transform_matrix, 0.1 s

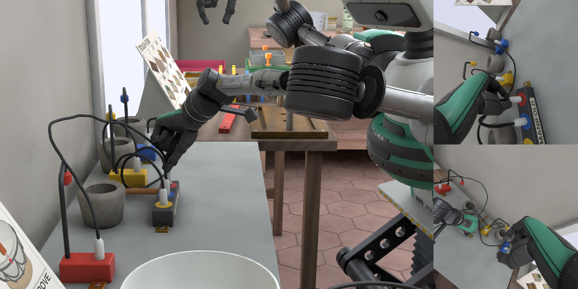R 414 -262 1223, 0 0 -100, 100 2 0, 16, tips 15 25 124, 16 68 126, 6 44 74, -10 41 66, -21 39 60. L 534 -155 933, 42 9 -90, -22 98 -1, 0, tips 14 -41 125, 16 -58 126, 7 -44 70, -10 -41 62, -21 -40 56. Base. Camera 615 994 1343, -15 -94 -30, -99 16 -1
right matrix: -0.015 1.000 0.004 0.414 1.000 0.015 -0.005 -0.262 -0.005 0.004 -1.000 1.223; gripper: 0.016; thumb: 0.015 0.025 0.124; index: 0.016 0.068 0.126; middle: 0.006 0.044 0.074; ring: -0.010 0.041 0.066; little: -0.021 0.039 0.060
left matrix: -0.880 -0.219 0.422 0.534 -0.200 0.976 0.089 -0.155 -0.431 -0.006 -0.902 0.933; gripper: 0.000; thumb: 0.014 -0.041 0.125; index: 0.016 -0.058 0.126; middle: 0.007 -0.044 0.070; ring: -0.010 -0.041 0.062; little: -0.021 -0.040 0.056
base: 0.000 0.000 0.000

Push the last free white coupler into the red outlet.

right matrix: -0.015 1.000 0.003 0.415 1.000 0.016 -0.005 -0.262 -0.005 0.003 -1.000 1.222; gripper: 0.015; index: 0.015 0.068 0.125; middle: 0.006 0.044 0.075; ring: -0.010 0.040 0.065
left matrix: -0.884 -0.218 0.413 0.531 -0.196 0.976 0.095 -0.153 -0.424 0.003 -0.906 0.919; thumb: 0.016 -0.057 0.119; index: 0.019 -0.041 0.120; middle: 0.007 -0.044 0.068; ring: -0.010 -0.041 0.061; little: -0.021 -0.040 0.055
